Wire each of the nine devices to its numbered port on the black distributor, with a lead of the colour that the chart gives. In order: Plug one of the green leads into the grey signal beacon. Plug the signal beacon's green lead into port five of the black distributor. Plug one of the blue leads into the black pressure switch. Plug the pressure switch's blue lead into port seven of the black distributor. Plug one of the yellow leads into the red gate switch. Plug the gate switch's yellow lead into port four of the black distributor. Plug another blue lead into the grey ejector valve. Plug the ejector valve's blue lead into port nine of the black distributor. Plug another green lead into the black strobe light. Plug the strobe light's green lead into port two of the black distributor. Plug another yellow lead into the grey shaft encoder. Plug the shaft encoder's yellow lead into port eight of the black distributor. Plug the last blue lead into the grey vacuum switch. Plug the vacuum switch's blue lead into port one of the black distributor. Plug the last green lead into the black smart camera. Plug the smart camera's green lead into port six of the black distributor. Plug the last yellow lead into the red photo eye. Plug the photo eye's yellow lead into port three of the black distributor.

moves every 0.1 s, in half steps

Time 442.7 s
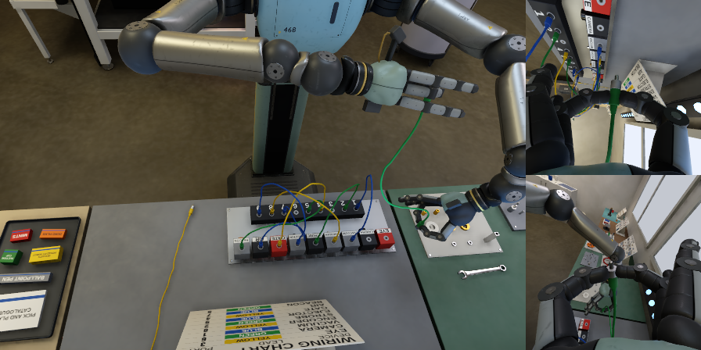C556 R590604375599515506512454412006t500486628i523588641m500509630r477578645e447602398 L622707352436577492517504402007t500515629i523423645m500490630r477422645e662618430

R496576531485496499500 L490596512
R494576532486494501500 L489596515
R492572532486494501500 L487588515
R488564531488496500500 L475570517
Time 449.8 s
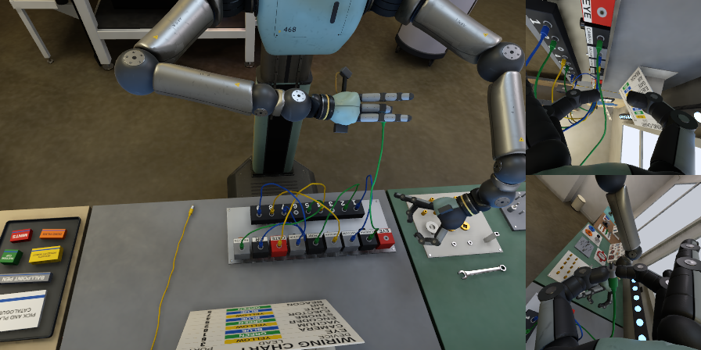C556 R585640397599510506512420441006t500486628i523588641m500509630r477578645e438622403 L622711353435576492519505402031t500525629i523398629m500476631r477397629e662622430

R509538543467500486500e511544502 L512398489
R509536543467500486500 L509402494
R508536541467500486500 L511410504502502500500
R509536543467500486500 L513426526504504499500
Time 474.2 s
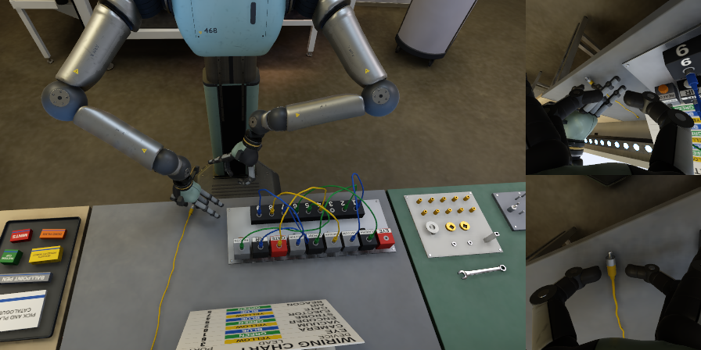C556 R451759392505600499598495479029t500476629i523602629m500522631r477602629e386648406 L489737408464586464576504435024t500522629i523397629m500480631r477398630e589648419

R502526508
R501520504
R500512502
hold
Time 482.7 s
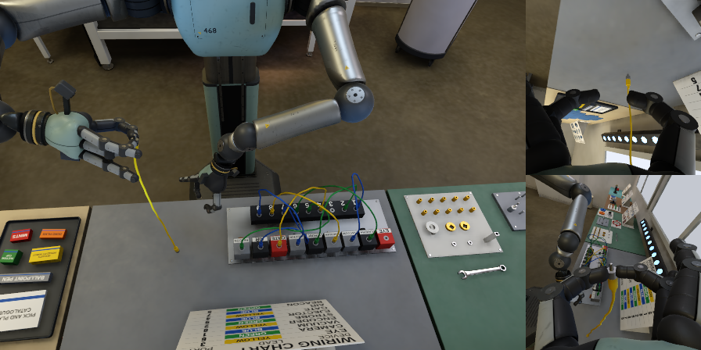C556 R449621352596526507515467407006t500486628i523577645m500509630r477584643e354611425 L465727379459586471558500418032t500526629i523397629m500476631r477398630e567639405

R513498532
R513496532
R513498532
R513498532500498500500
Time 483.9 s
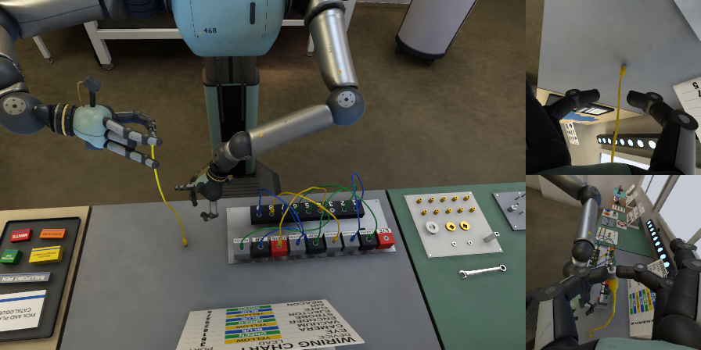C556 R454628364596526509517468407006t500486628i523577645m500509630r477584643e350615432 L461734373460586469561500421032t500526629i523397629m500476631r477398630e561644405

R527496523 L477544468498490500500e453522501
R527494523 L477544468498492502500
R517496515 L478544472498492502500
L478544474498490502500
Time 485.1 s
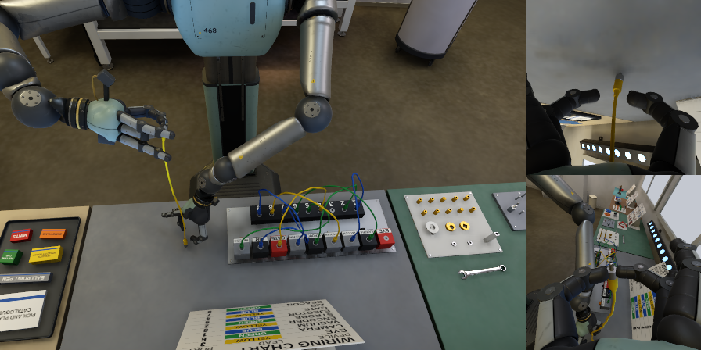C556 R459627368596526509517467407006t500486628i523577645m500509630r477584643e350616432 L452752362463585463571500429032t500526629i523397629m500476631r477398630e544654408

hold
R502496502
L502498502
hold
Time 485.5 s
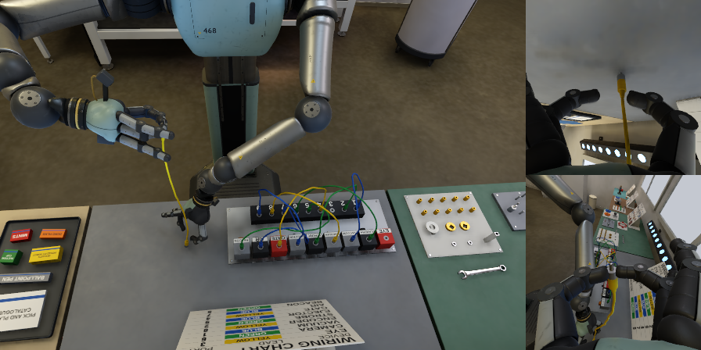C556 R459627367596526509517468407006t500486628i523577645m500509630r477584643e350616432 L452752362463585463571500429032t500526629i523397629m500476631r477398630e544654408

hold
hold
L506514491492498510500
L509530482484498522500
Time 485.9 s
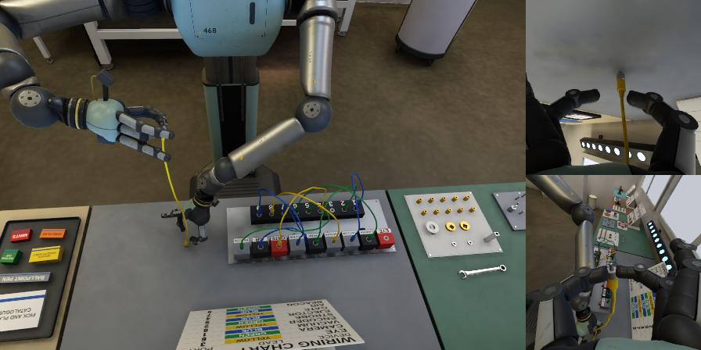C556 R458627367596526509517467407006t500486628i523577645m500509630r477584643e350616432 L452753361461583461571500430032t500526629i523397629m500476631r477398630e545655409

L502530479484500522500
L487518478486500519500
L487506486490500512500
hold
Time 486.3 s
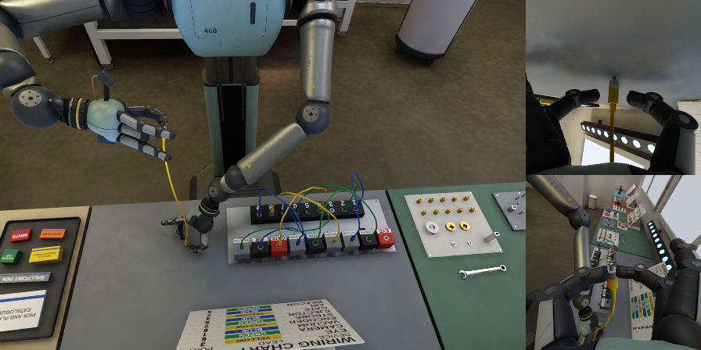C556 R459627367596526509517467407006t500486628i523577645m500509630r477584643e350616432 L450758356451573453571503430032t500526629i523397629m500476631r477398630e546661413

hold
Lt500496500m500502500
Lt500493500m500505500
hold
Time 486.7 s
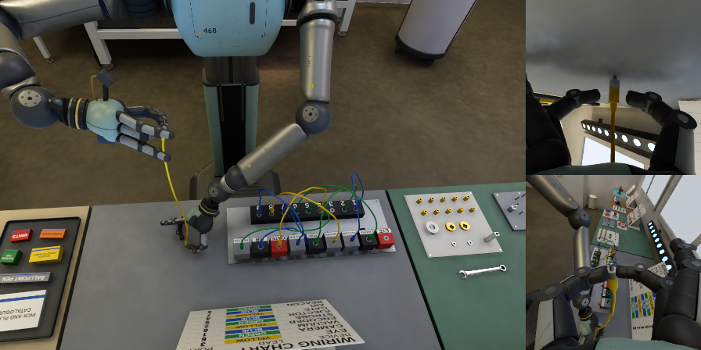C556 R459627367596526509517468407006t500486628i523577645m500509630r477584643e350616432 L450758356450573453571503430028t500523629i523397629m500477631r477398630e546661413

Lm500505500
Lm500505500
Lt500498500m500505500
Lt500498499m500505500
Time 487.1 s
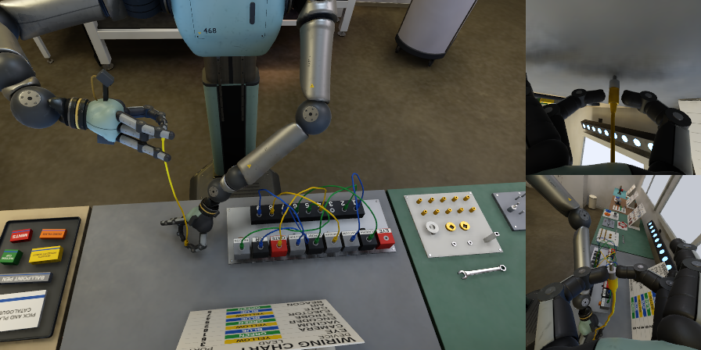C556 R459627367596526509517467407006t500486628i523577645m500509630r477584643e350616432 L450758356450573453571503430018t500519630i523397629m500483631r477398630e546661413

Lt500497499m500505500
Lt500496499m500505500
Lt500496500m500505500
Lt500496500m500505500
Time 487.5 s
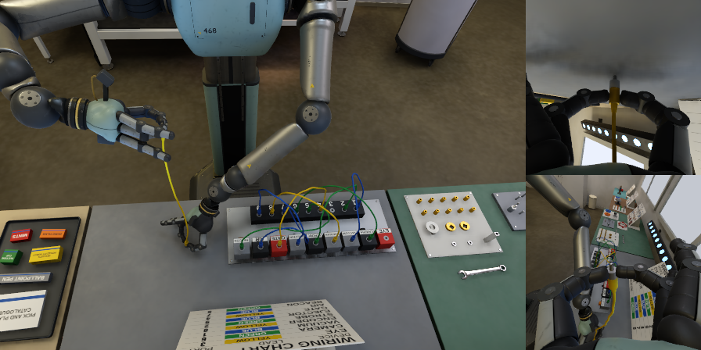C556 R459627367596526509517467407006t500486628i523577645m500509630r477584643e350616432 L450758356450573453571503430010t500516629i523397629m500488631r477398630e546661413

Lt500498498i500501501m500505497r500500499
Lt500492494i500505504m500515489r500502502
Lt500486489i500506505m500524481r500505504
Lt500485489i500506505m500525481r500506505
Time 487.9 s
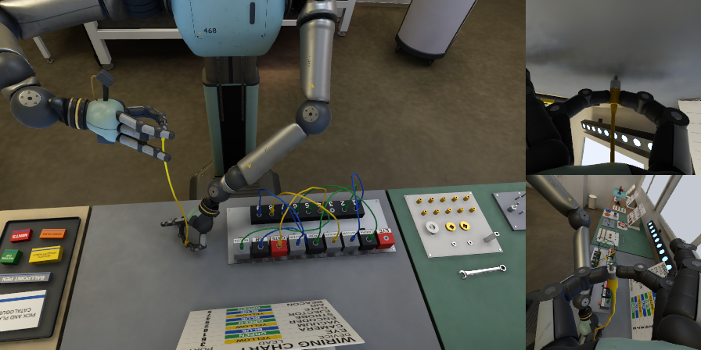C556 R459627367596526509517467407006t500486628i523577645m500509630r477584643e350616432 L450758356450573453571503430007t500515628i523401632m500490630r477401633e546661413

Lt500484490i500506505m500526481r500507505
Li500506505r500506505
Li500507505r500506504
Li500507504r500506504
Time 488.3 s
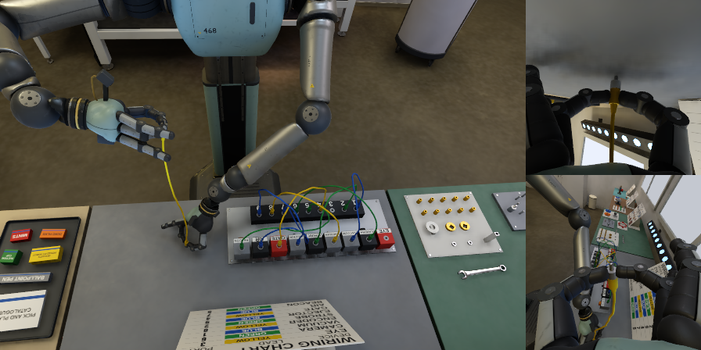C556 R459627367596526509517467407006t500486628i523577645m500509630r477584643e350616432 L450758356450573453571503430007t500515628i523407637m500490630r477409638e546661413

R503496504 L500492502i500506504m500526480
R498478502500500498500 L502460498500502500500i500506504r500505503
R494458501499502496500 L503424493500504498500i500507504e525454471
R492448500499502496500 L504404491500506498500i500504502e530442467
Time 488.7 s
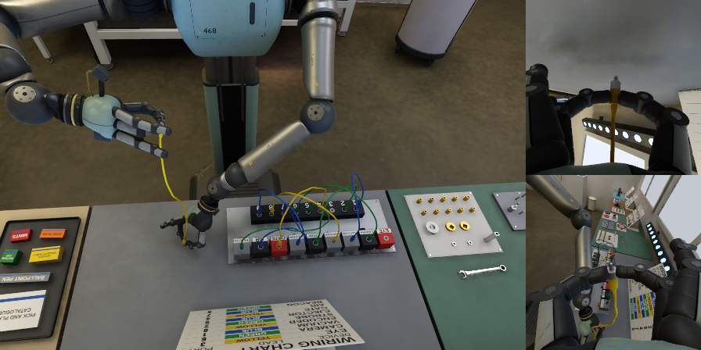C556 R458623367597525508516467407006t500486628i523577645m500509630r477584643e349615433 L450750355450573454570503429006t500515628i523415642m500490630r477414642e549656410

R494448499499502496500 L503406493502508500500t500482489m500527480r500503501e527444472
R494446499499502494500 L502406491502506500500i500502501m500527479
R494448499501502494500 L501408494502506500500
R492448500501502496500 L500406492502506498500i500503501m500527478r500504502
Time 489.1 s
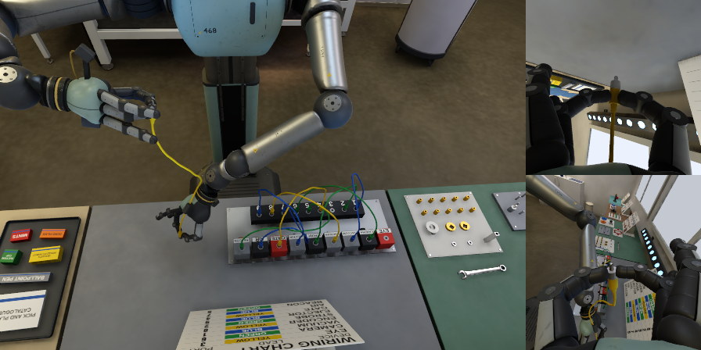C556 R456612366598521506513466407006t500486628i523577645m500509630r477584643e349613433 L450730353448574457566503425006t500514629i523418644m500490631r477417643e556645404

R492448500499502496500 L501406494502508498500
R492448500499502496500e502486498 L503406493502508500500t500483488r500505502e515442483
R494448499501502496500 L503408493500506500500i500502501e509442484
R494446499501502494500 L502406491500506498500
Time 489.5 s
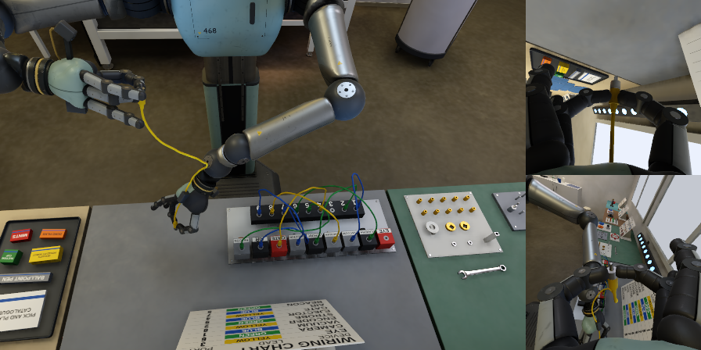C556 R454600365598518505511466406006t500486628i523577645m500509630r477584643e349611434 L450710351447574460563503422006t500514629i523420644m500490631r477422645e559632401

R494448499499502494500 L502408491502506498500
R492450500499502496500 L503408493502506500500
R494452501499500496500 L503414493502506500500
R498468502 L502444498
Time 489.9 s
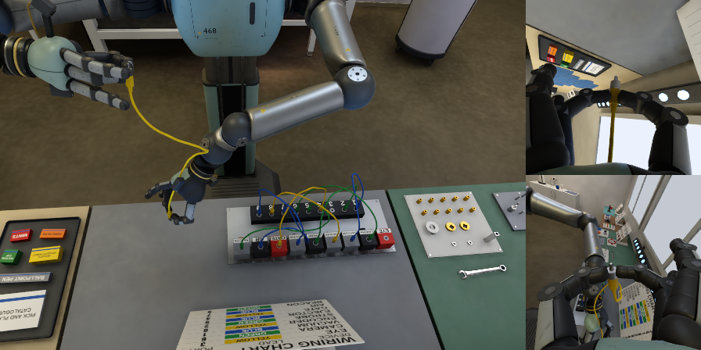C556 R451590364599514504509466406006t500486628i523577645m500509630r477584643e349609433 L451691349446575463559503419006t500514629i523422645m500490631r477423645e561622399

R503488504500500498500 L500478502
R503498504
hold
L502498502
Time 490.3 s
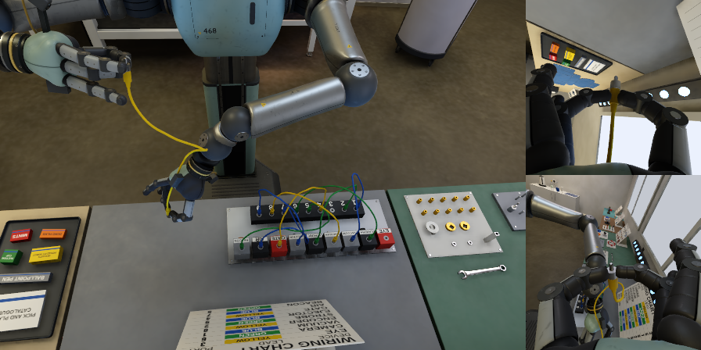C556 R451588364599514504508466406006t500486628i523577645m500509630r477584643e349610432 L450688349446576464559503419006t500514629i523422645m500490631r477423645e561620399

hold
hold
B500506500
B500518500
B500531499
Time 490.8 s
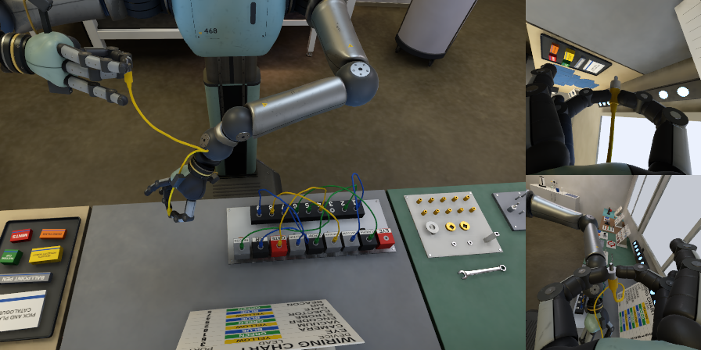C556 R453589364599513504508466406006t500486628i523577645m500509630r477584643e353610433 L452689349446576464559503419006t500514629i523422645m500490631r477423645e564620399

B500542500
B500551500
B500557500
B500563500
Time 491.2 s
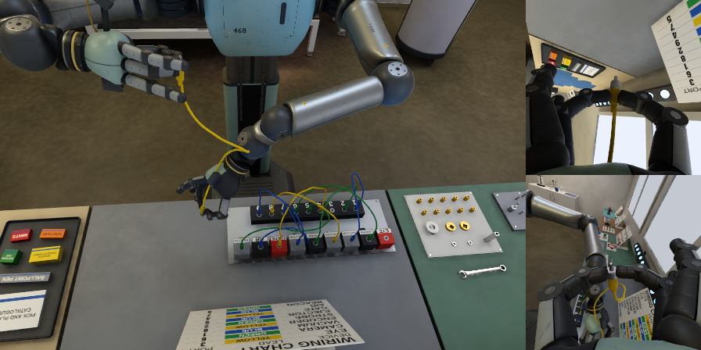C556 R476588367599514504509466406006t500486628i523577645m500509630r477584643e374609434 L475688351445575463559503419006t500514629i523422645m500490631r477423645e586620401

B501564499
B501561499
B500557500
B500552500
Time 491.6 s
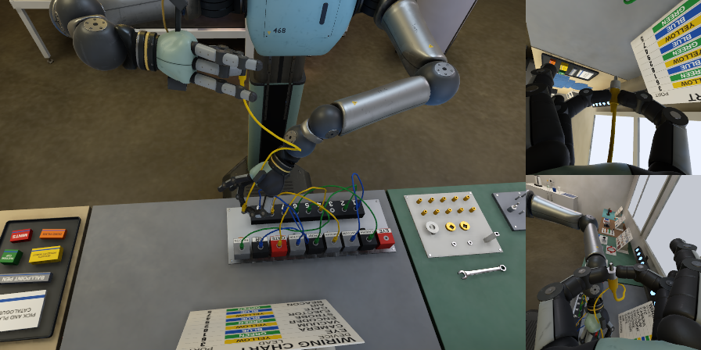C556 R503588369599514504508466406006t500486628i523577645m500509630r477584643e400610437 L502688353445575464558503419006t500514629i523422645m500490631r477423645e611620403

B500543500
B500531500
B500520500
hold
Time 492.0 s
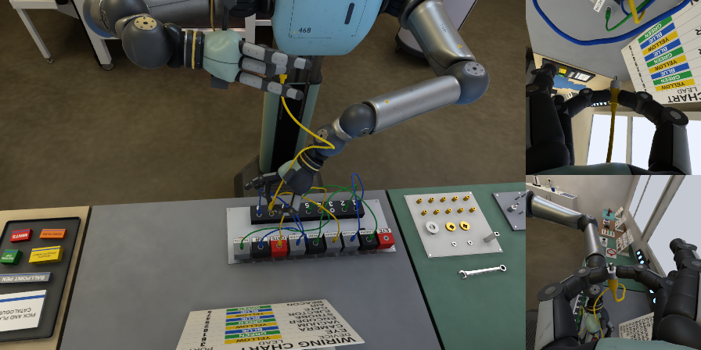C556 R518588370599514504508466406006t500486628i523577645m500509630r477585643e415610439 L517688355445575464558503419006t500514629i523422645m500490631r477423645e626620404

hold
hold
hold
hold
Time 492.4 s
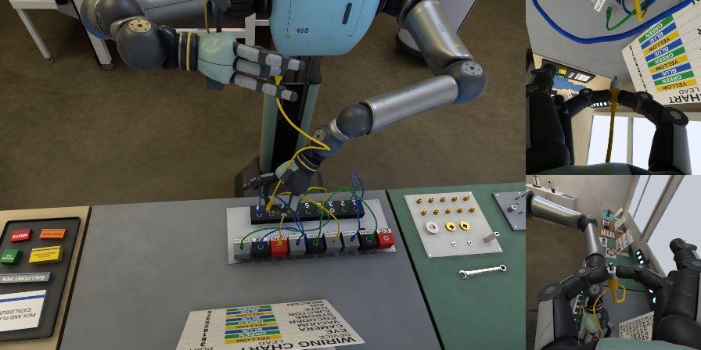C556 R515589370599513504508466406006t500486628i523577645m500509630r477585643e415610439 L515689355446576464558503419006t500514629i523422645m500490631r477423645e626620404

hold
hold
hold
hold
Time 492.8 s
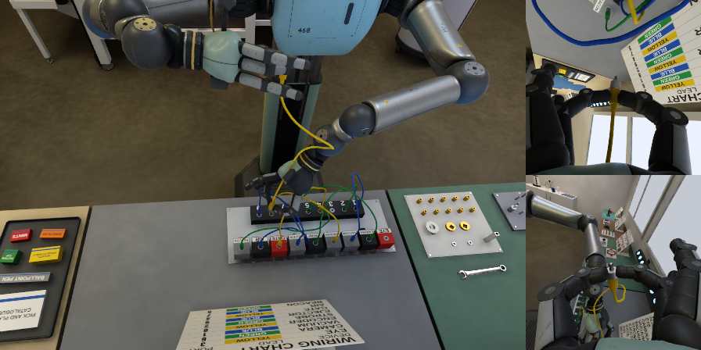C556 R517588370599514504508466406006t500486628i523577645m500509630r477585643e415610438 L516688355445575464558503419006t500514629i523422645m500490631r477423645e626620404

hold
hold
hold
R540496504 L549494500500504500500
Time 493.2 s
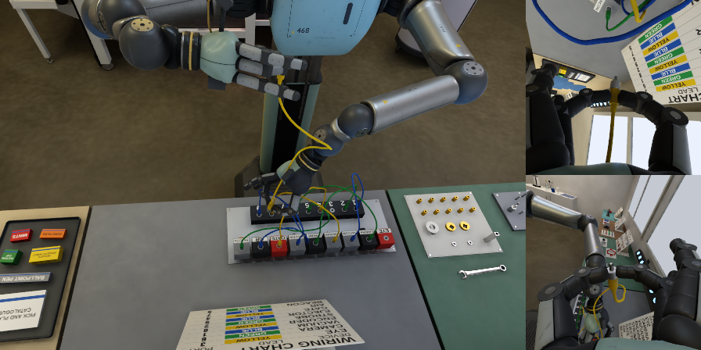C556 R517589370599513504508466406006t500486628i523577645m500509630r477585643e415610438 L516688355446576464558503419006t500514629i523422645m500490631r477423645e626620404

R570494502 L594492499502510498500m500527477
R584494501 L614490497502512498500
R582494502 L612492498502512498500
R576494501 L608492499502510498500e576484532
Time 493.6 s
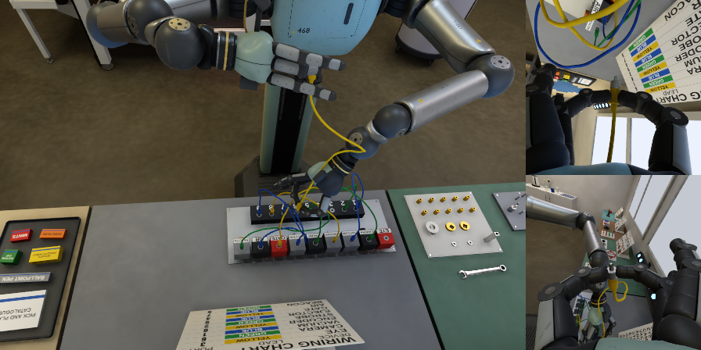C556 R533588370599514504509466406006t500486628i523577645m500509630r477585643e420610430 L537687354444577469552503415006t500514629i523422645m500490631r477423645e644618410

R574492501 L606492499502510498500e572482534
R576492501e538494454 L606492501502512498500e567484538
R578494503e540492453 L608494501502512498500e565486540
R578494503e542496455 L608492499502512498500
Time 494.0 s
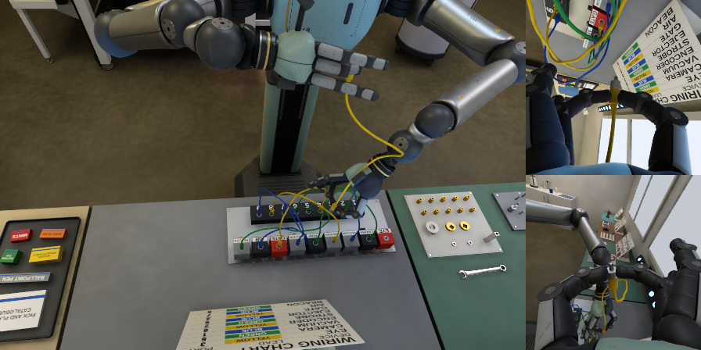C556 R549586369599514504508466406006t500486628i523577645m500509630r477585643e428609420 L560686354443578474545503411006t500514629i523422645m500490631r477423645e660615418

R580496502e543496452 L610492498502512498500
R578494501 L608490499502512498500
R576494501 L606492499502510498500
R576494501 L606492499501510496500
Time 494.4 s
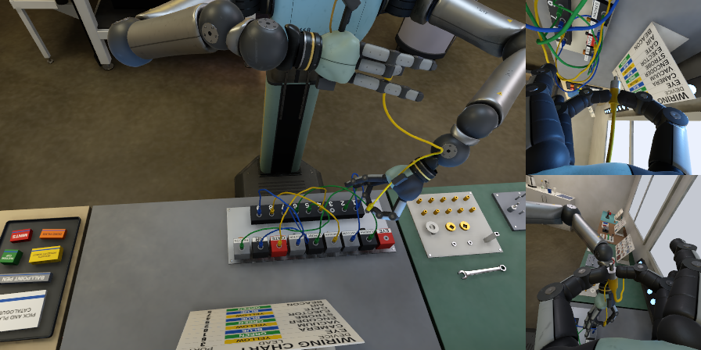C556 R566586369599514504509466406006t500486628i523577645m500509630r477585643e438608411 L584684353442579480537503407006t500514629i523422645m500490631r477423645e671612428

R576492503 L606492499501512496500
R576494501 L606492499502512498500
R574494501e557484468 L604492499502510498500
R574494501 L604492499502510498500
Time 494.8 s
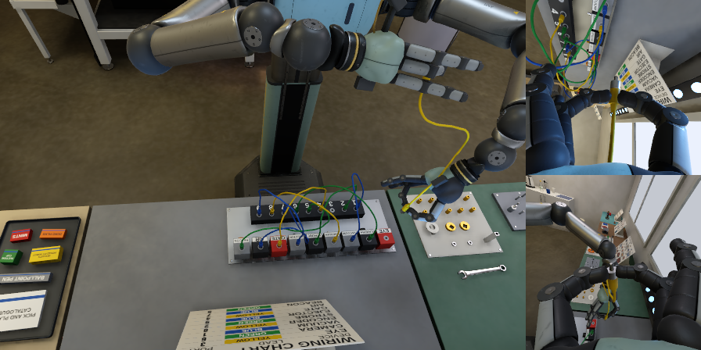C556 R583585368599514504509466406006t500486628i523577645m500509630r477585643e450606403 L607683353442580485529503404006t500514629i523422645m500490631r477423645e677609434

R574494503 L604490497501512496500e502476502
R570498502 L600496500501512496500e495478495
R562504504 L594500499502510498500e492482489
R551516510496500501500 L576516503502508498500
